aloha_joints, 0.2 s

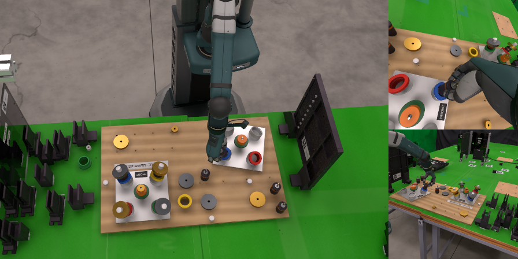R joints 14 18 103 42 33, 566 -94 100, -16 38 -91, 69 -62 -38, 25, tips 15 26 124, 21 65 125, 4 66 125. Torso joints 486. Base. Camera 1157 -405 1448, -46 15 -88, 22 97 6
[0.244, 0.316, 1.793, 0.738, 0.575, 0.26, 0.015, 0.026, 0.124, 0.021, 0.065, 0.125, 0.004, 0.066, 0.125, 0.486, 0.000, 0.000, 0.000]

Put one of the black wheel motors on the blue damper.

[0.239, 0.317, 1.806, 0.723, 0.580, 0.10, 0.016, 0.040, 0.120, 0.020, 0.055, 0.122, 0.004, 0.060, 0.123, 0.486, 0.000, 0.000, 0.000]
